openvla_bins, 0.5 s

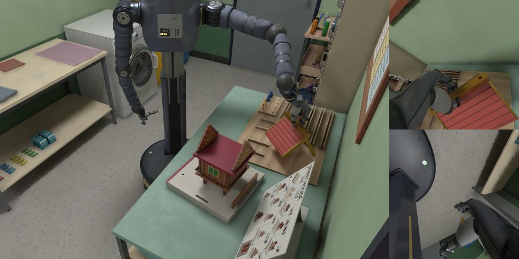R -313 -103 2157, 65 -10 76, -67 40 62, 96, tips 15 -12 123, 21 106 124, 4 106 125, -13 107 122, -28 104 102. L 461 -27 1340, -8 84 54, -97 5 -22, 13, tips 15 -30 124, 23 -58 125, 7 -58 125, -10 -43 56, -22 -41 51. Base. Camera 1821, 1 -78 -62

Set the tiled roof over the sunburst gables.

128 128 128 128 128 128 255 128 128 128 128 128 128 128 128 128 128 128 128 128 128 128 116 121 127 124 61 97 0 128 128 128 128 128 128 128 128 128 128 128 128 128 128 128 128 128 128
